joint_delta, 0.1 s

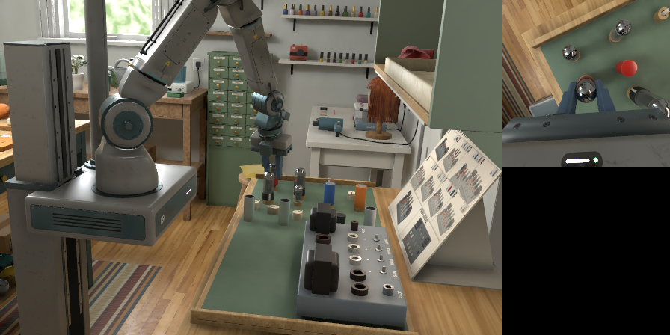R joints -29 29 18 125 -5 13 -25, 368 337 64, 8 26 -96, 96 -29 0, 27. Torso joints 568. Base. Camera 545 -1118 496, -16 95 -28, 98 17 4

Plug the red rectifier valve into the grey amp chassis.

R447418436508539551617473 B500500500
